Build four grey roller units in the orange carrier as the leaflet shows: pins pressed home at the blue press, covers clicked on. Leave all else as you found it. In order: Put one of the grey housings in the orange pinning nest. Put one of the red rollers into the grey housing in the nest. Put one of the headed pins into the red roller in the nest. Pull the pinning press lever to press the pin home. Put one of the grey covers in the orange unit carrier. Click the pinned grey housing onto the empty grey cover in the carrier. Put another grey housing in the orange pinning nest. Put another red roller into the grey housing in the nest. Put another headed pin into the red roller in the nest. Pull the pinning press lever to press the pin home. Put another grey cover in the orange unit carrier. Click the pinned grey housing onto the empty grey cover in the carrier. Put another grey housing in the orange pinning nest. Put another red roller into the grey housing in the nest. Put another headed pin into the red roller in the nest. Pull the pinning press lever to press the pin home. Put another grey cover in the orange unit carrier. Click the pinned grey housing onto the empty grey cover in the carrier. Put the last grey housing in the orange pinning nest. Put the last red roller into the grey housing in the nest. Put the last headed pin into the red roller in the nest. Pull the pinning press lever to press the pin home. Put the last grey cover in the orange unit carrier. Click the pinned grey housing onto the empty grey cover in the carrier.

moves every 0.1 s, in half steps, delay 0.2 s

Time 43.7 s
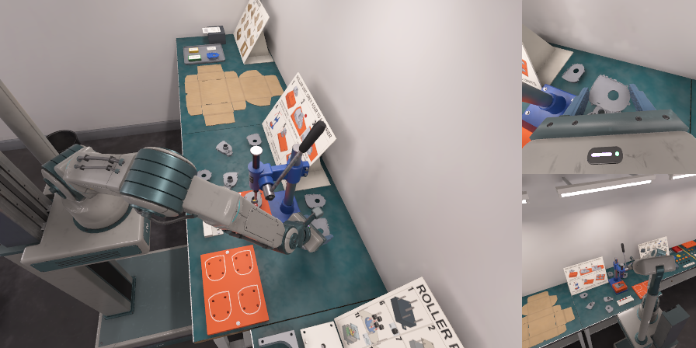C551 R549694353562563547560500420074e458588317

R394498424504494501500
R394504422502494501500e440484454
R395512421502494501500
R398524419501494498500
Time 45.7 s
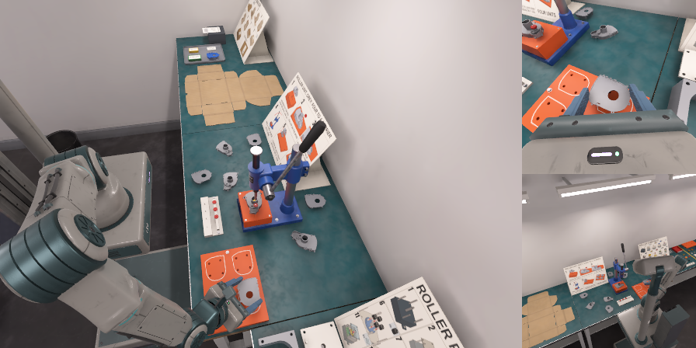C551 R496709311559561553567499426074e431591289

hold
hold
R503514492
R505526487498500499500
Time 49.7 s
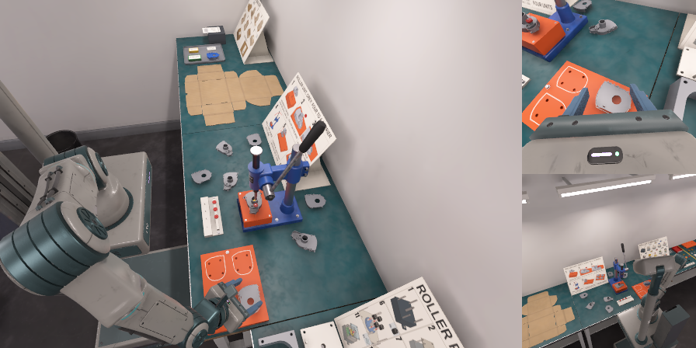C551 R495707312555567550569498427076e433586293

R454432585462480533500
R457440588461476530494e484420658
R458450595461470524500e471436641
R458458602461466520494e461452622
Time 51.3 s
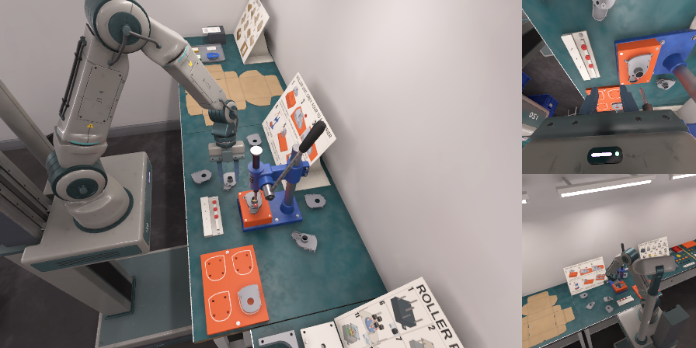C551 R480684394506589455599501516039e434559393

R551536483483496494500e535556532
R526526469492498497500e524526505
R509514471
hold
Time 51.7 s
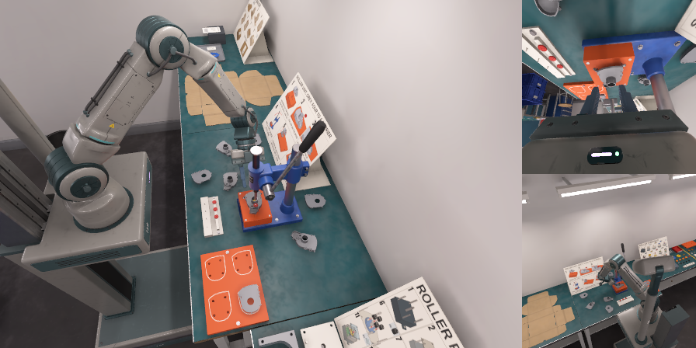C551 R496694395513576436598500520036e445577409

hold
hold
hold
R504516484
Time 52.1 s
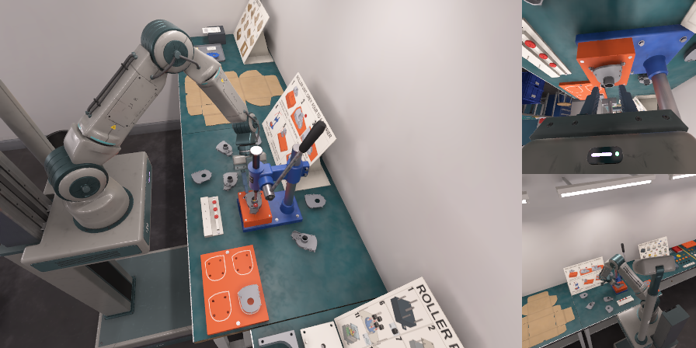C551 R497696392513575435598500520036e447578408

R505530468502498501496
R507532464
R506522472
R502512484
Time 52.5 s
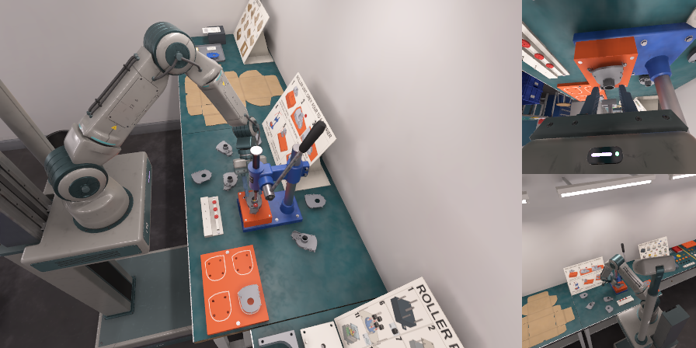C551 R498699388513575436598500521034e449580408

hold
hold
R500500500500500500468
hold
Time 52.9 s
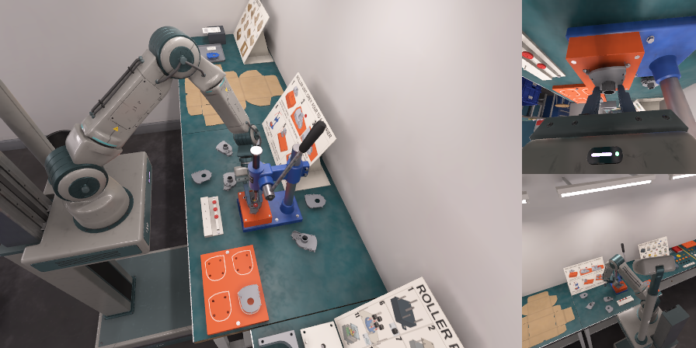C551 R499702384514576436598500521032e450581408

hold
hold
hold
hold
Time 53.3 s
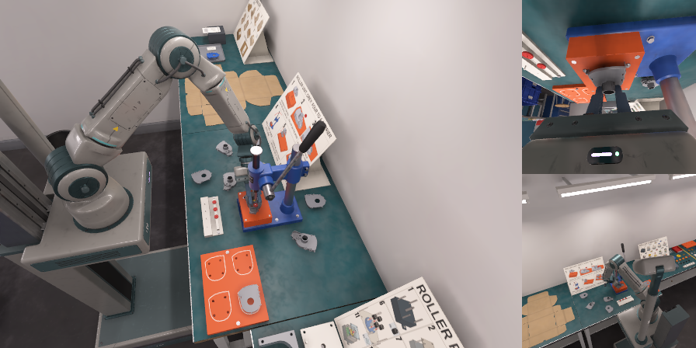C551 R499702384514576436598500521021e450581408

R500482500
R497466503
R484470515
R469482527
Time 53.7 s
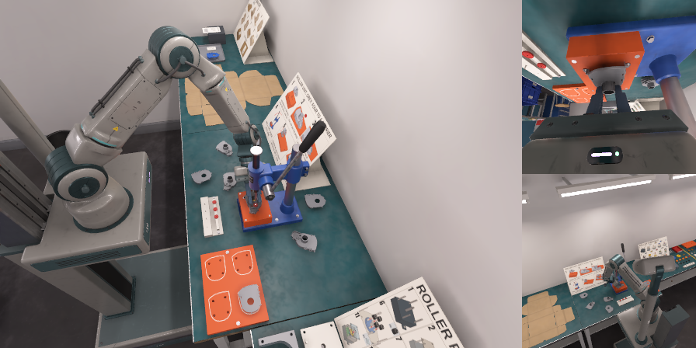C551 R499701385514576436598500521021e450580407

R448488525502500501500
R427486512506500500500
R410482484512502502500e458446474
R403478458516504504500e456436452
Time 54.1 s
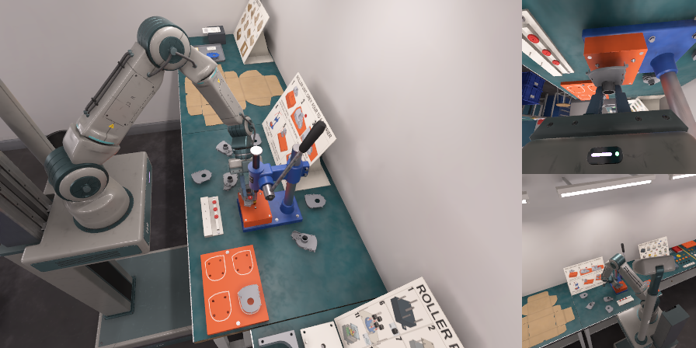C551 R492696389514576437598500521021e444575408

R416476426515504506500e461436439
R441478406514502507500
R476482393512502509500
R504486384510502508500
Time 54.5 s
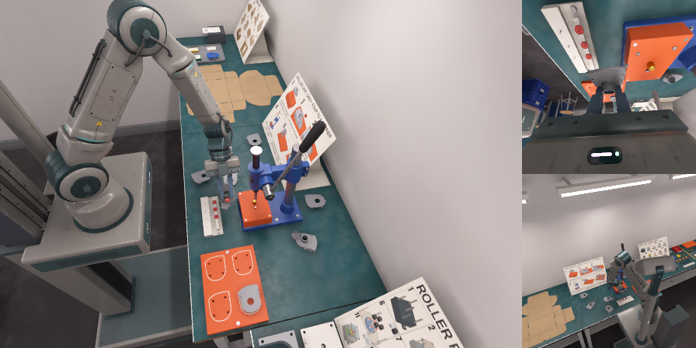C551 R473692380512582444598500520021e435563400

R526490384508502507500
R536492385504500506500
R544496386502500505500
R546500387
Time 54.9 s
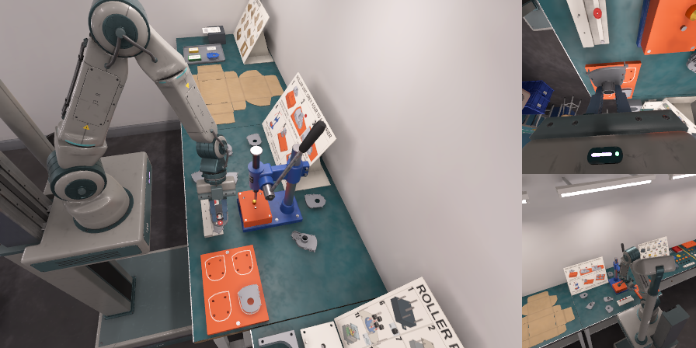C551 R473689356506587451598504519021e435557384

R548506388497500501500e540518449
R550514388492498497500e548530462
R551526391486498493500
R552538395479498488500
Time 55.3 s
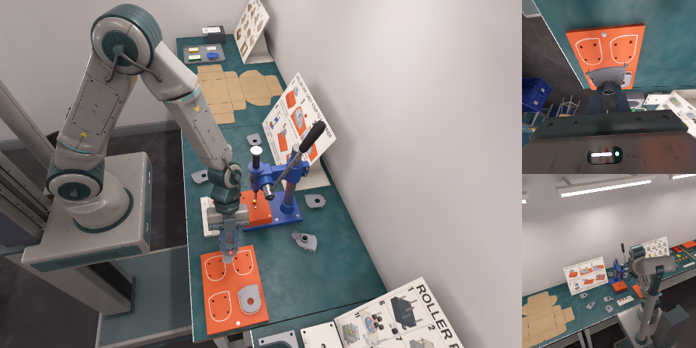C551 R483689332504587452598507519021e443559372

R549548409477496487500
R540552427479496488500
R524546458486498493500
R511536487493498495500
